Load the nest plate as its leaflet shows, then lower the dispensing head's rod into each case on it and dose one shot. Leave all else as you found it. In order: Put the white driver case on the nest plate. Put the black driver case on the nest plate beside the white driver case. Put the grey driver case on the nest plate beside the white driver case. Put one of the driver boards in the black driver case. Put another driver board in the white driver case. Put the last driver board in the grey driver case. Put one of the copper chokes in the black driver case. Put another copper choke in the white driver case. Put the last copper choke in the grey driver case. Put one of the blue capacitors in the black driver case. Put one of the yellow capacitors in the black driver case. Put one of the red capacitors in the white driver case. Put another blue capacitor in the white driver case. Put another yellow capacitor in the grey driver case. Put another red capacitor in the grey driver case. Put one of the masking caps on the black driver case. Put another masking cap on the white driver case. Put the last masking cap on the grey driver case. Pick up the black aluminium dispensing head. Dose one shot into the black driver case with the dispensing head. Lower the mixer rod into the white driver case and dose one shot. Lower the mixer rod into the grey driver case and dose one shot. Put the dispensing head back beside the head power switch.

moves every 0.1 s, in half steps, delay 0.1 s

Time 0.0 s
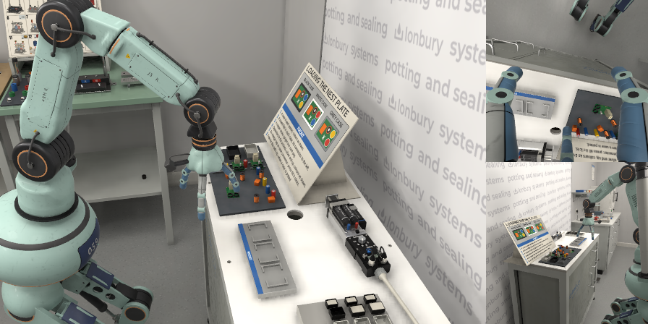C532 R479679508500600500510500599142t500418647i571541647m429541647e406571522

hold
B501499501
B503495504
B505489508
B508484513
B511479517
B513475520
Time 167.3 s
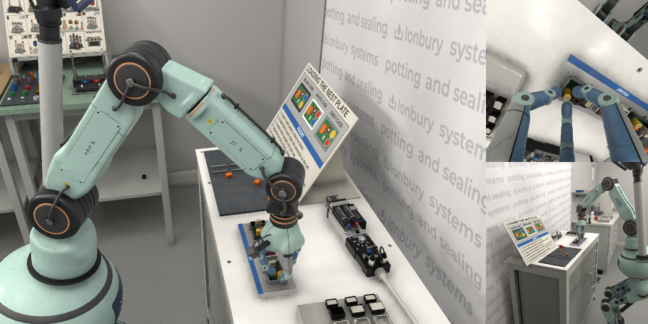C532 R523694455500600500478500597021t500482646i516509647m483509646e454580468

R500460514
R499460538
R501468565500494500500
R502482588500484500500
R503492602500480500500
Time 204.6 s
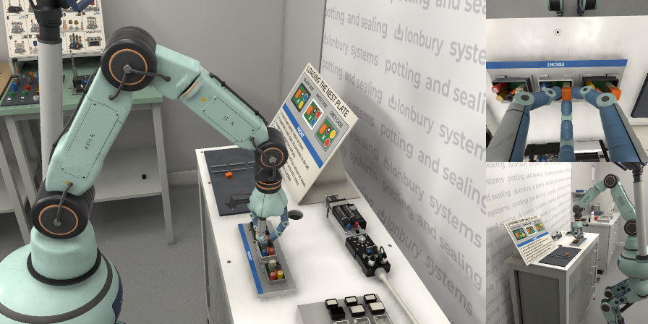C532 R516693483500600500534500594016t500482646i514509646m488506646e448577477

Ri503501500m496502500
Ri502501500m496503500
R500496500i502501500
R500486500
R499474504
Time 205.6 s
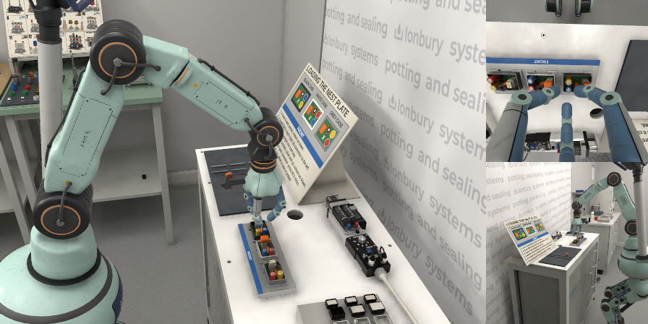C532 R512685497500600500526500597025t500479646i518511646m482510646e442574480

R470500597500480500500
R471500598502482501500
R471500598502482501500
R471502598502482501500
R471500598502482501500
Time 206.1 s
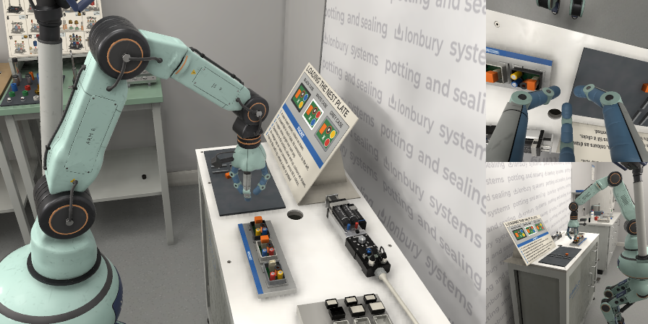C532 R505685521500600499510501599025t500479646i518511646m482510646e441574486

R471500598502482501500
R470502600502480501500
R471502598502480501500
R473502592503478499500
R478504574503478499500
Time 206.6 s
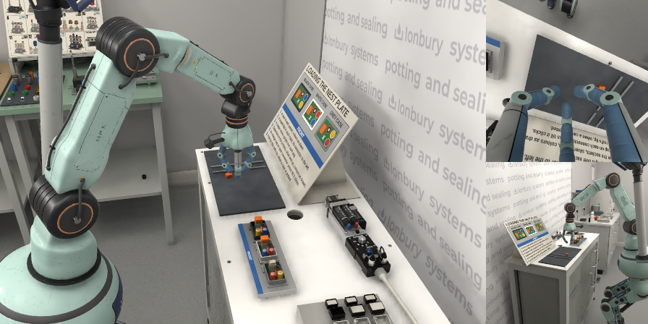C532 R497685548500600499492501600025t500479646i518511646m482510646e443578496

R483506558502482501500
R484512557500490500500
R483520558
R486526543
R493524522
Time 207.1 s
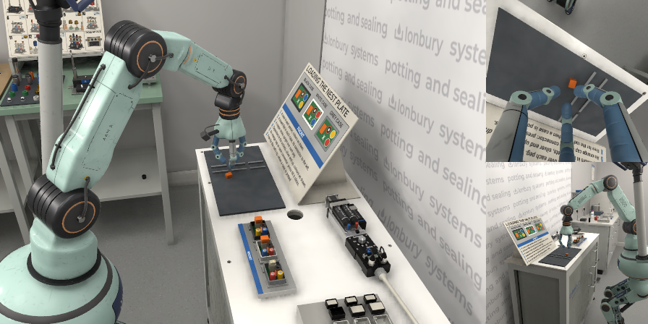C532 R492688565500600499481501598025t500479646i518511646m482510646e445582505

R499514509
R499506502502500501500
R500500500
hold
hold
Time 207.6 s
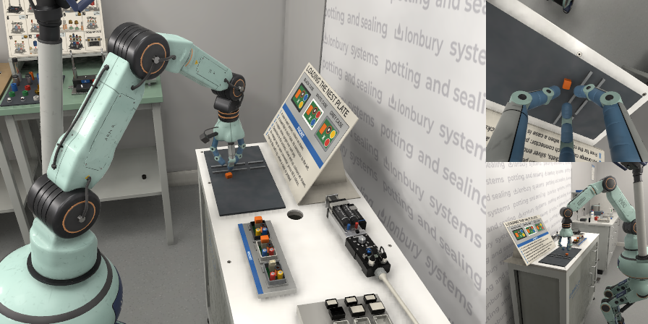C532 R492691567500600500481500598025t500479646i518511646m482510646e446584508

R500502500t500498500i502501500m498501500
R500512500500502500500t500495500i504502500m495503500
R501524498i504502500
R501532498
R498534499
R498530499
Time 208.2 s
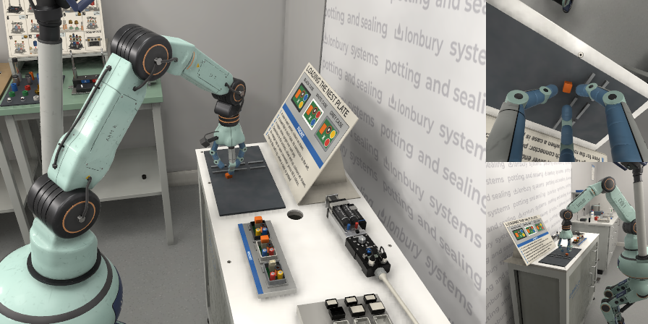C532 R492695566500600500482500598034t500475646i522512646m478513646e447585509

R500522500
R500512500
hold
hold
hold
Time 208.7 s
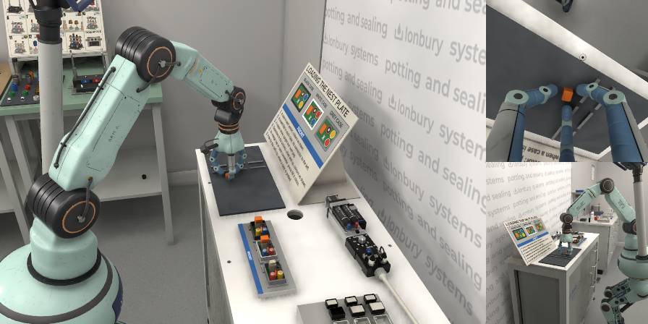C532 R492700566500600500482500598035t500474646i522513646m477513646e449587511

Rt500504500i496498500m504498500
hold
Ri496498500
Rt500504500i496498500m504498500
Ri496498500
Rt500504500i496498500m504498500
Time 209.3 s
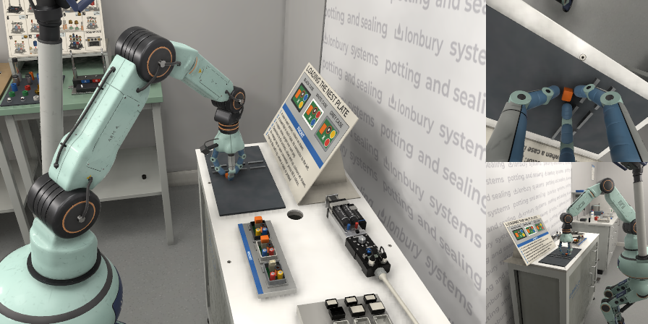C532 R492700566500600500482500598026t500479646i518510646m481511646e449587511

Rt500504500i496497500m504498500
Ri496497500m504498500
Rt500499500i500499500m504498500
Rm504498500
Rt500501500i498499499m500499500
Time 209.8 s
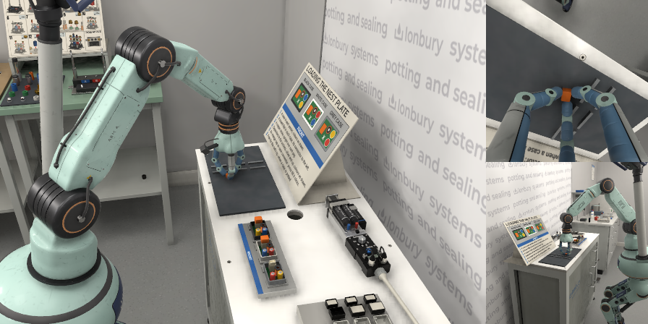C532 R492700566500600500482500598017t500482646i514508647m487508647e449587511

Rt500505499i493496497m504498498
R500490500
R500474500m504497497
R503456492t500505498i494496497m505497497
R507442478t500506497i493495496m506497497
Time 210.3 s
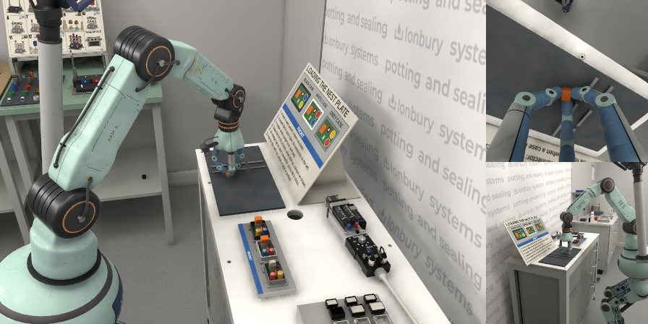C532 R492698566500600500482500598014t500483647i512508646m488507646e448586510

R512446453500504500500m505497497
R520464425500510500500
R525482407500516500500
R527492400500518500500
R528496399497516501500t500507497i492494495m506496497
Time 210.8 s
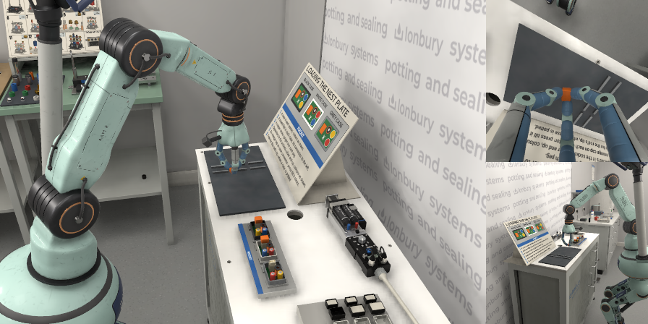C532 R496687551500600501489499599013t500484646i512508646m489507645e444578498

R529500397497514501500i491493495
R529500397500514500500t500508496m507496496
R528500399500514500500
R527500396497516501500
R527500396497516501500i490492495
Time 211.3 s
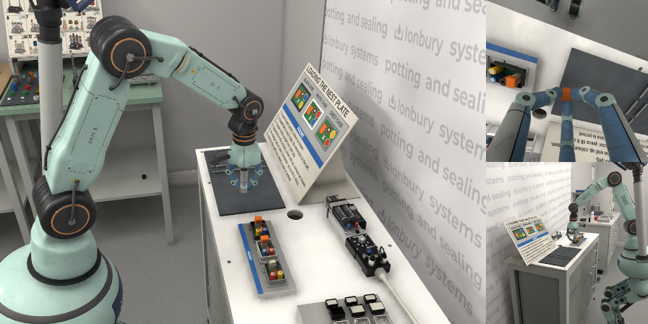C532 R504686523500600501503499600012t500484646i512507646m490506645e442575487

R528500399498514499500
R529500397498514499500
R529500397498514499500
R528500399498514499500
R529500397497516501500
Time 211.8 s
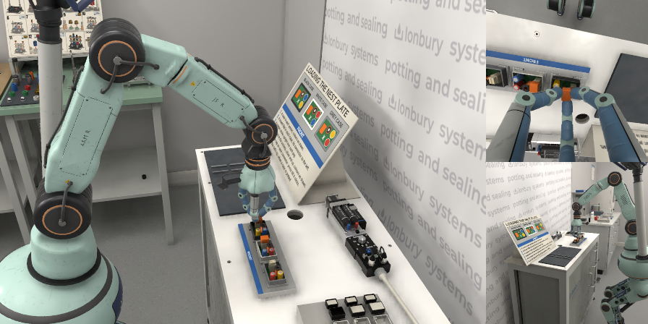C532 R511686495500600501517499599012t500484646i512507647m490506645e442574479

R529500397497516501500
R526500405498514499500
R521500416498512499500t500508496i490491493m506496497
R517506437498508499500
R511514464
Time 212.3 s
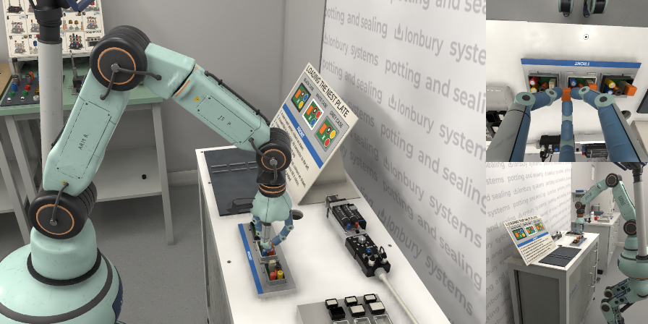C532 R518686469500600501530499595012t500484646i512507647m490506645e446575473

R505514484497502501500
hold
R500502500
hold
hold
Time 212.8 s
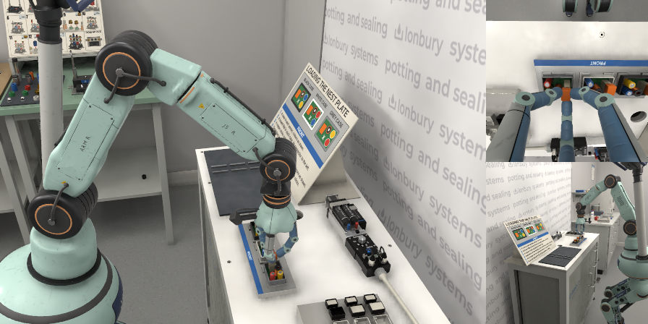C532 R520688464500600500532500595012t500484646i511507646m489506645e449577472

hold
hold
Rt500509496i492491494m506497498
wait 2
R498502499501500496500
R497502501503498488500
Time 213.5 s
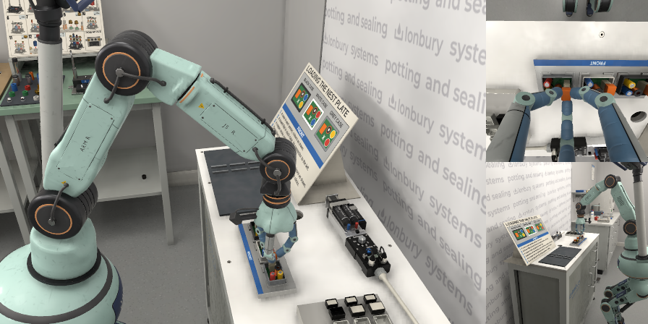C532 R520688464500600500532500595012t500484646i512507646m490506646e449577472

R494502498504496483500
R494502498502494482500
R494504501502494482500i490491494m505496497
R494502501503496481500
R494502498502496482500
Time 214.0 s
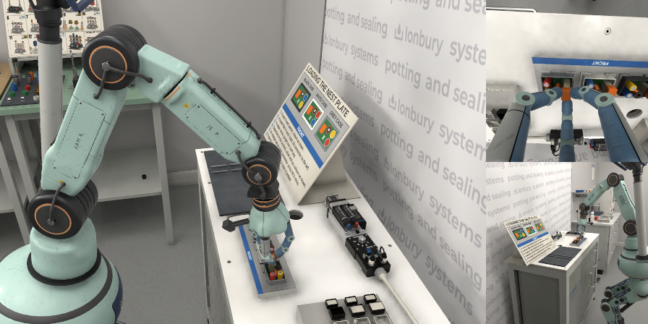C532 R519689464514599502528494596012t500484646i512507646m490506646e443574472

R494502498502496482500
R496504499503496485500
R497504501
R500506500
R500508500
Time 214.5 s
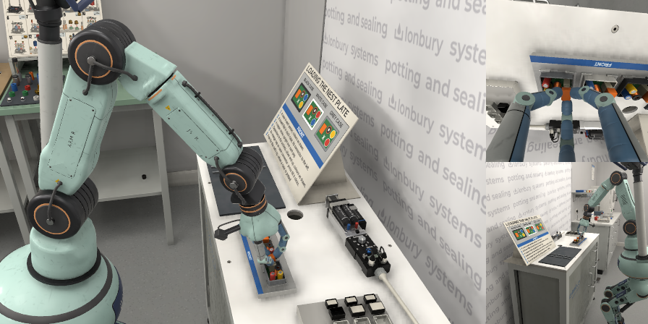C532 R518690464527596505523488597012t500484646i512507646m490506646e438571472

R502506501
R506502502
R508502503499500504500
R508502503498500511500
R506502502496500517500
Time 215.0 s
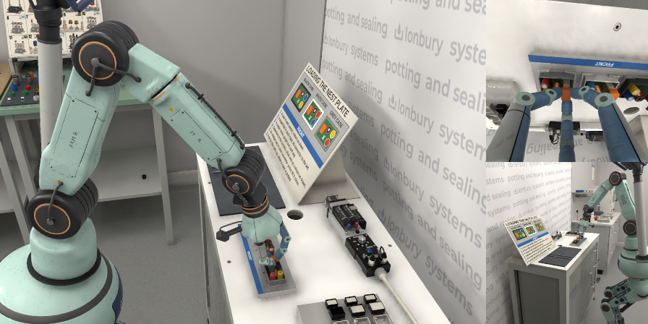C532 R519691464526596505524489597012t500484646i512507646m490506646e440572472

R504502501495500518500
R504502501495500518500
R503502499497500519500
R504502501498500518500
R503502502496500517500
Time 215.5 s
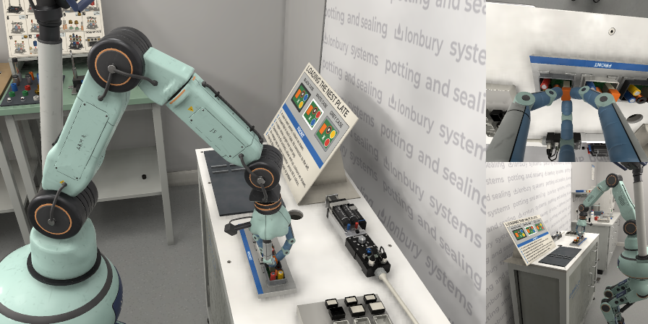C532 R520692464510600501525496597012t500484646i512507646m490506646e446575472

R502502501496500514500
hold
R500502500
R498502499m504496498
hold
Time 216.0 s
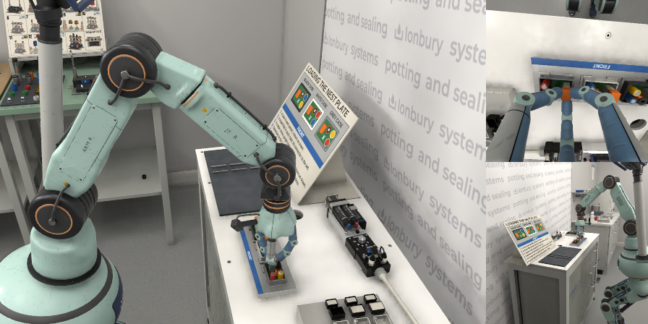C532 R520692464500600499525501597012t500484646i512507646m490506646e450578472

hold
hold
R500502500
R500504500
R500506500
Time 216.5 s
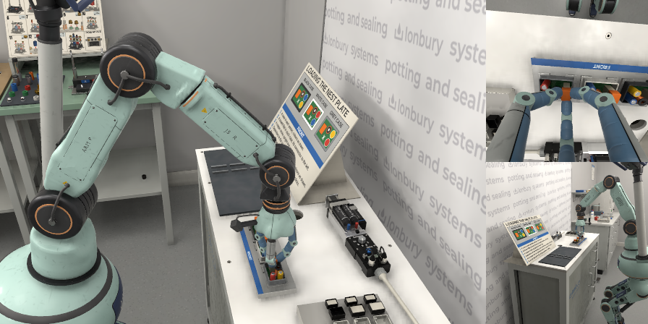C532 R520693464500600499525501597012t500484646i512507646m489506646e450578472

R500506500
R500506500
R500508500
R500508500
R500510500
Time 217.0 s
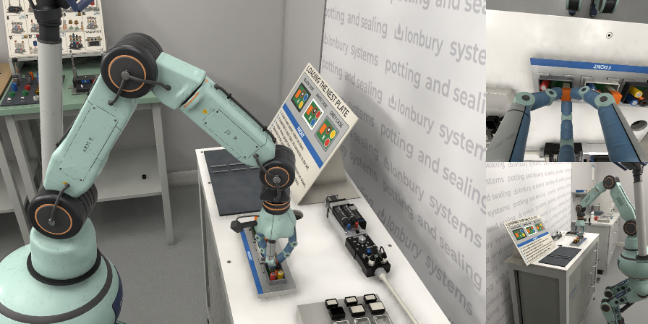C532 R520693464501600499525501597012t500484646i512507646m489506646e451578472

hold
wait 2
R500500500
Ri492490494m505497497
hold
hold
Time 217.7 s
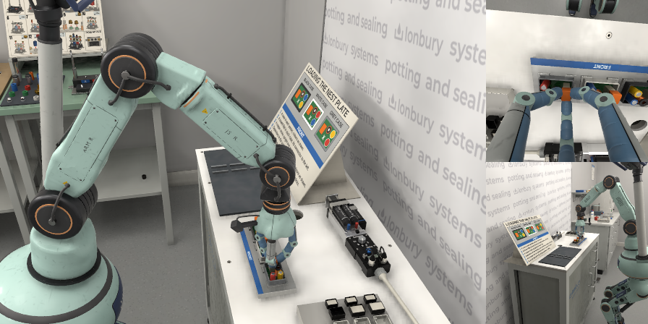C532 R520693464500600499525501597012t500484646i512507646m489506646e451578472

hold
R500500500
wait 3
Rt500507497i494493496m503498498
Rt500502499i498497499m501499500
Rt500499500i501500500m499500500
Rt500497500i503501500m497502500
Rt500496500i503502500m497502500
hold
Rt500499500i503502500m496502500
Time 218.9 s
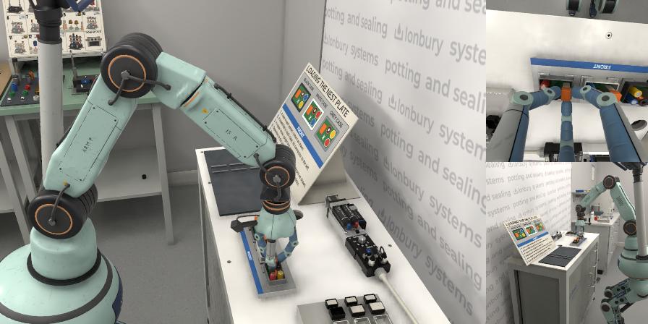C532 R520693464500600499525501597018t500480646i515508646m487507646e451578472

Rm496502500
R500498500
R500490500m498502501
R500480500
R503466502501504498500i501501500
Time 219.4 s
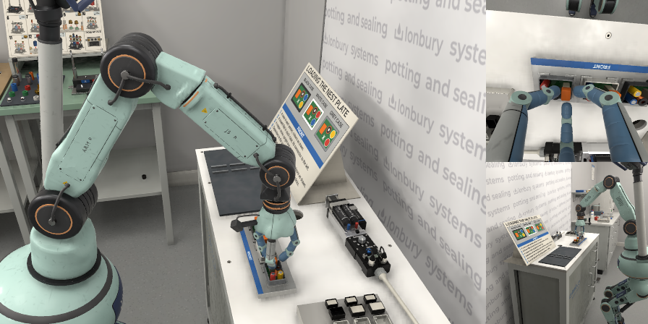C532 R520692464500600499525501597024t500479646i517510646m482510646e450578472

R509458504499508497500
R518466509498516496500
R526476515497524493500
R525484514497524493500
R518488509498518496500
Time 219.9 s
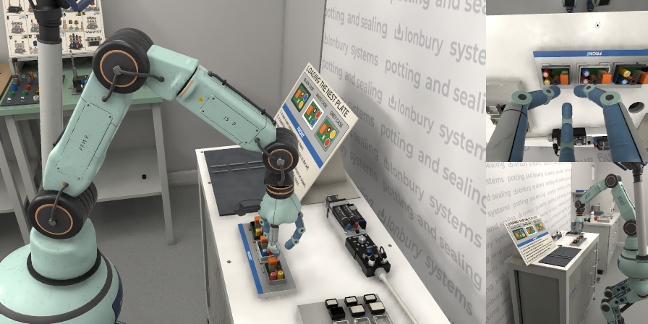C532 R524683466504600498536501593026t500479646i518511646m482511647e447576473

R509494504499510497500
hold
R500500500500500500500
hold
R502500501500502500500t500493500i506503500m494503500
R514496507498512496500t500481500i516509500m484509500
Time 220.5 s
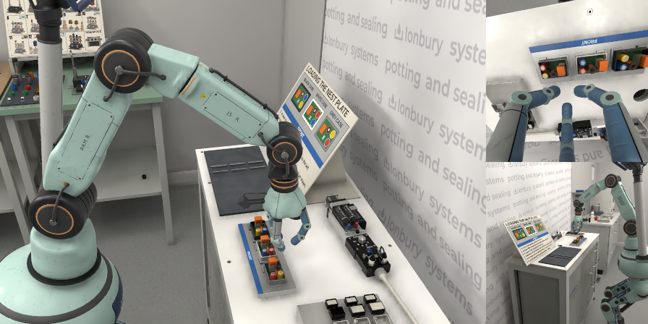C532 R526682467505600496544501590026t500479646i518511646m482511647e447576473

R527492513497524493500t500473501i525515500m474515500
R536490519495530492500t500469500i528516500m472516500
R539490521497534491500
R539490521497534491500
R537488520497534491500t500496500
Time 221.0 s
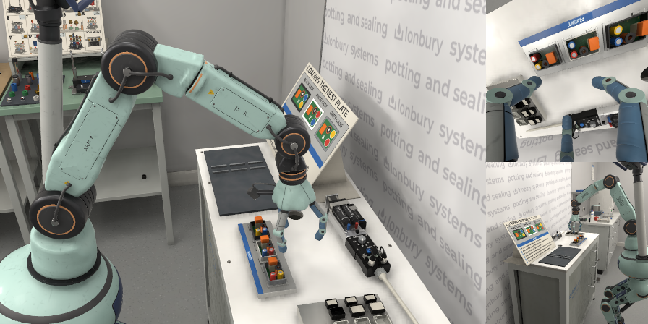C532 R533680471510599492563500578094t500444647i547527647m453527647e450578475

R537490520497534491500
R537490520495534490500
R537492520495534490500
R536494519497534491500
R532498516497534491500
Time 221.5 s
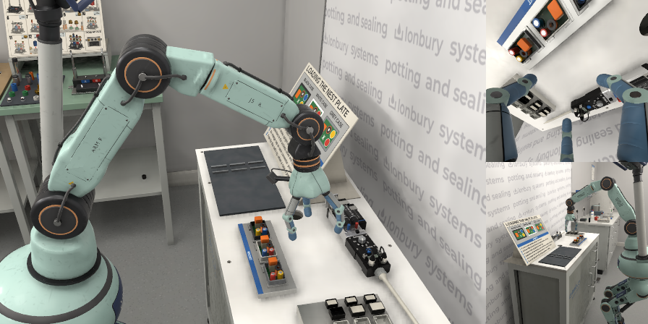C532 R544677476515598484584496554102t500440647i551529646m449529647e455581478

R532500516497536491500
R532500516497536491500
R532500516495536490500
R536504519495534490500
R539506521497532491500
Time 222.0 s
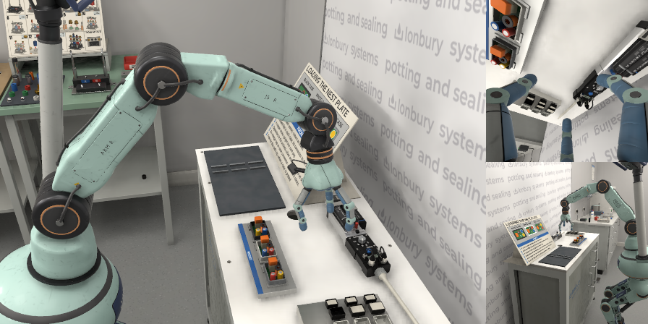C532 R553676480516596476597489523102t500440647i551529646m449529647e462587482

R539510521495532492500
R539512521495534492500
R537512520495534490500
R537514520495534490500
R536516519497534491500
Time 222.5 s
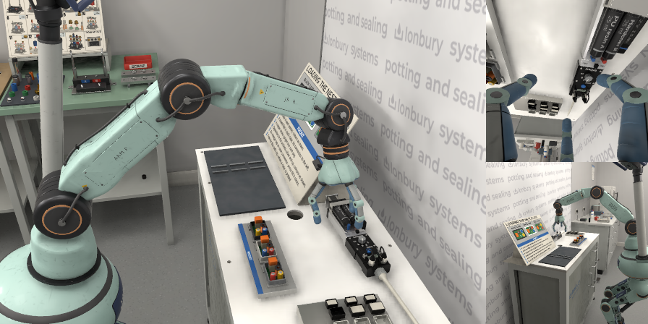C532 R563679485515593467598482492102t500440647i551529646m449529647e472598487

R535518516497534491500
R529516514495528492500
R520512510497520493500
R510506507
R503502502499504497500
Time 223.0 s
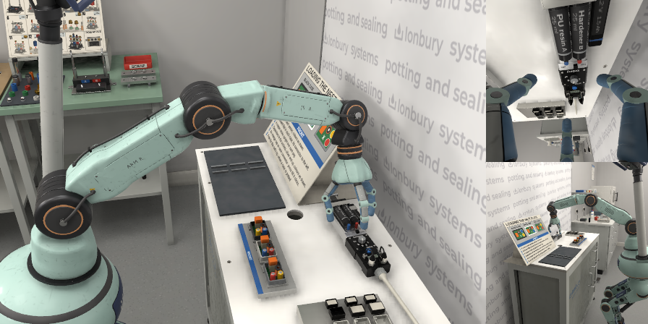C532 R571683489511591461591474467102t500440647i551529646m449529647e481612492

hold
hold
hold
R502512501498500506500
R502528504498500511500
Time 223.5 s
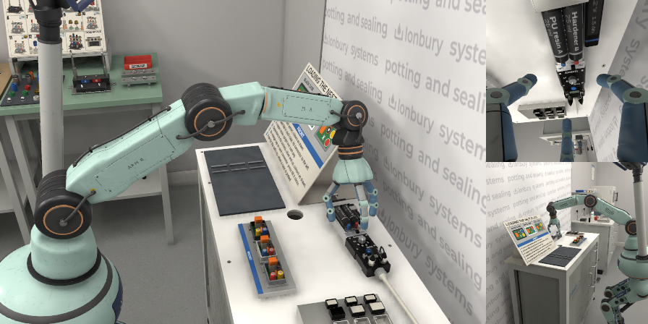C532 R571683490511591460590474465102t500440647i551529646m449529647e482612492

R504540505498502511500
R502542504497502508500
R502544501
R502542501499500502500
R500534500
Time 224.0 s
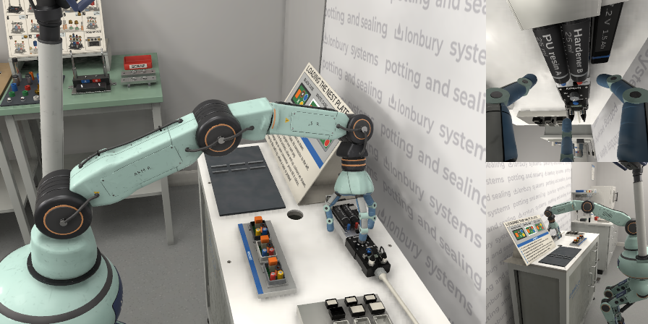C532 R572694491504591458591479465102t500440647i551529646m449529647e486623494

R500524500
hold
R500504500
hold
hold
R498502499501500498500t500509500i494497500m505497500
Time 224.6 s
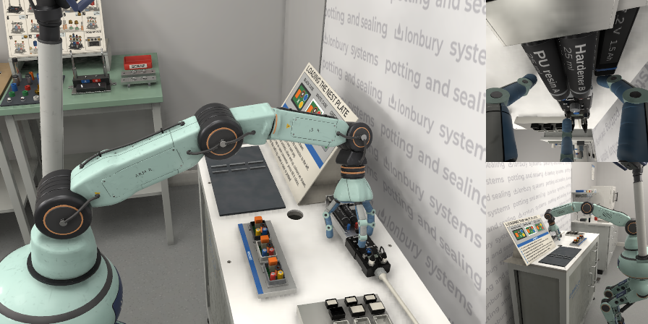C532 R572698491504591458591480465102t500440647i551529646m449529647e487625494

R498504499502500494500t500515500i489494500m510494500
R498504499503500492500i489494500m510494500
R499502502503500492500t500506500i489494500m510494500
R499504502502500494500t500505500i501500500m510494500
R498502499502500494500t500511500i501500500m511494500
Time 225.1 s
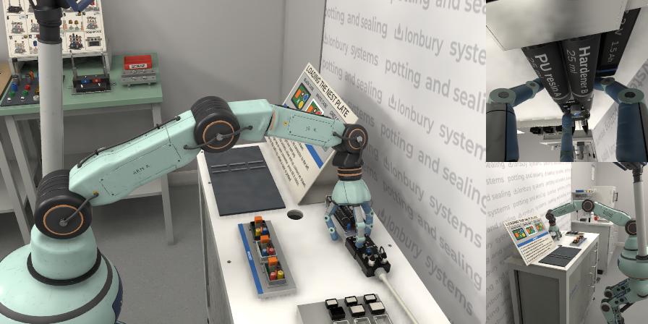C532 R572699491509591460590475464077t500454647i542525647m461523647e486621493

Rt500512500m511494500
Rt500512500m511494500
Rt500513500m511493500
Rt500513500m512493499
Rt500500499m514492498
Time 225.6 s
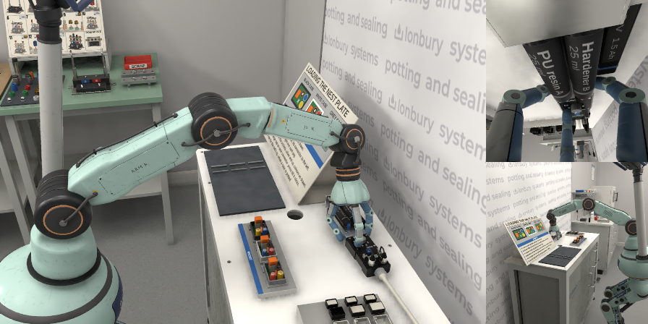C532 R572699490511591460590473464062t500470648i544526647m468519648e484619493

Rm515491498
Ri500499500m515490498
Rm515491498
Rt500505499i494497500m511493496
Rt500514495i481490497m522487489
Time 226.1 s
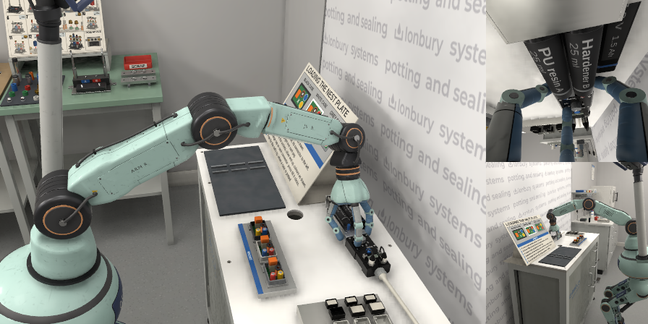C532 R572698490511590459589473464061t500469646i545526647m471517650e484618493

Rt500522491i470483492m533481480
Rt500524490i468481490m533481480
R501510503t500524489i468480489m524485487
Rt500524489i468477488m506495500
Rt500522490i469473488m490505511
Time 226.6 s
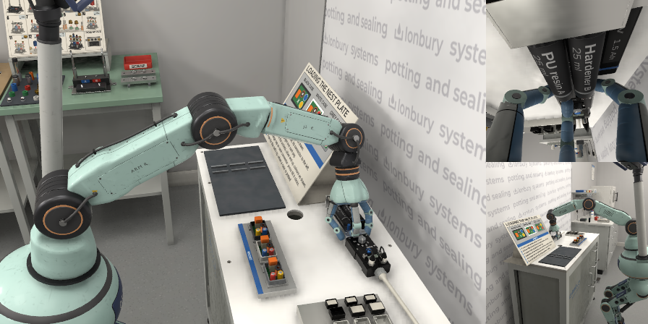C532 R571699491511591459590473465035t500473645i541527646m500501632e484618493

Ri472472489m486508513
Rm495503506
Rm491505505
hold
Rm488507508
Rm488507508
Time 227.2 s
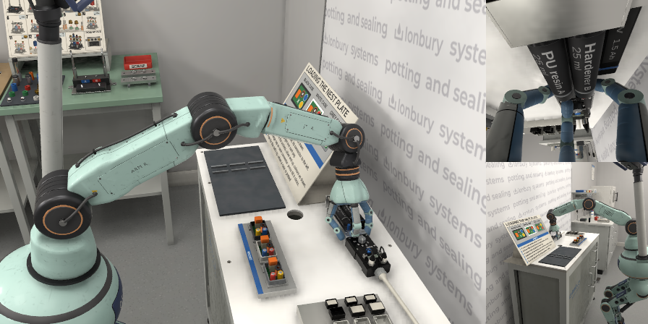C532 R571699491511591460590474465037t500473646i541527646m496503634e484618493

Rm488507507
Rm488508507
Rm488508507
Rm487508506
hold
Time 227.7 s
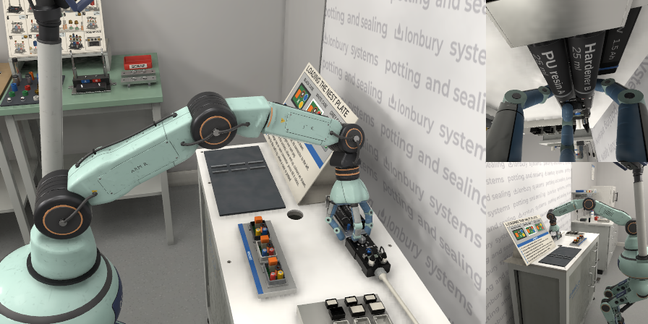C532 R571699491511591460590474465047t500473646i541527646m484510640e484618493

hold
Rm486507503
Rm486507503
Rm487507502
R503506502497502501500m490506500
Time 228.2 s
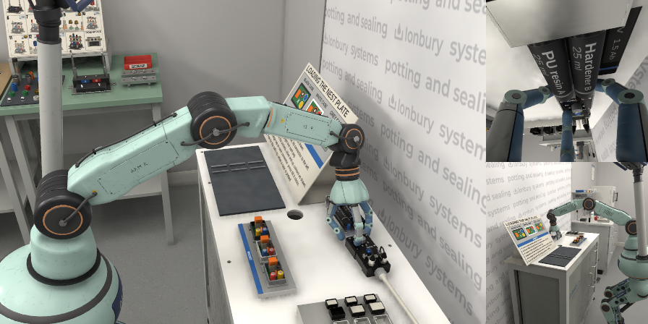C532 R571699490511591460590474465061t500473645i541527646m466520646e484618493

R503506502494502498500m491505498
R503506502492502497500m491505498
R503504502494500498500
R503506502496500499500
hold
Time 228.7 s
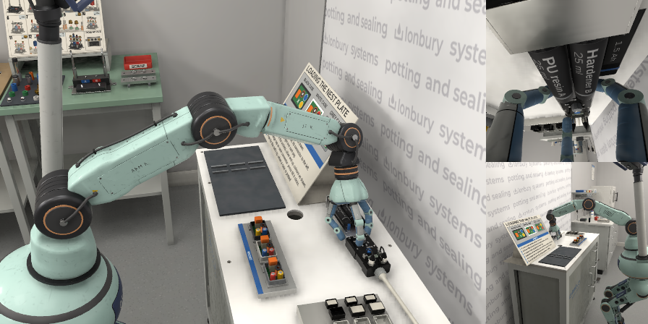C532 R571699491512589456589471466070t500473645i541527646m454527644e484619494

hold
R503502499
R503498499
R502492501
R502486501
R502472501503502499500
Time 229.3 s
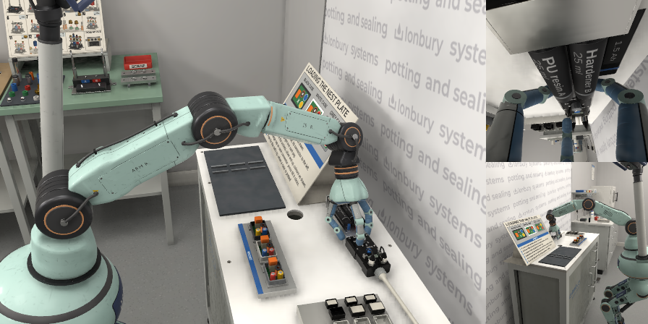C532 R572698491512589456589471466071t500473646i541526646m453528644e484619495

R500454500507502500500
R498434499512502500500
R496416499514504500500
R494402498520504499500
R492398497526504500500
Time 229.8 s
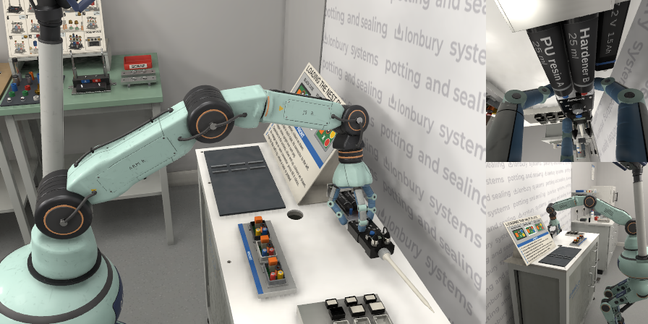C532 R571684491510592463589475461071t500473646i542525647m453528644e482614492

R489394495528506501500
R484394495531506501500
R479398496531506501500
R473400497531506501500
R469406496532504502500
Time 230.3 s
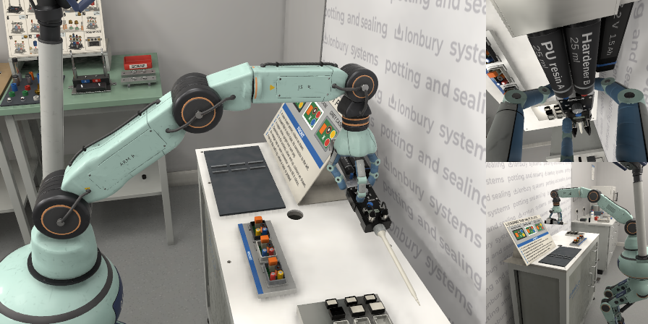C532 R567658490508599487587487452071t500473646i542526647m453528644e477603485

R463412498533504500500
R457420496533506500500
R453424495532506502500
R449430498531504501500
R446436498531504501500
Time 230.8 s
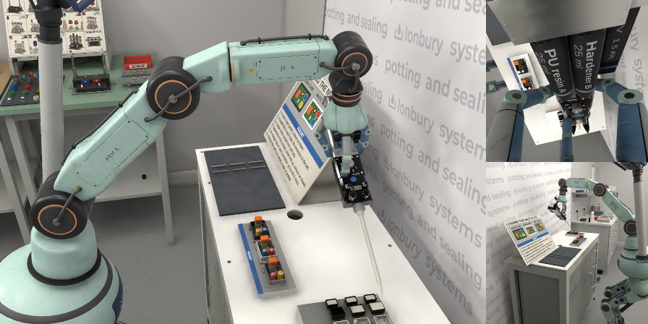C532 R556637490506599515585503447071t500473646i541527647m453528644e468592477

R442438498533506500500
R440442497533506500500
R439446498532504502500
R439450498531504501500
R438452500532504499500
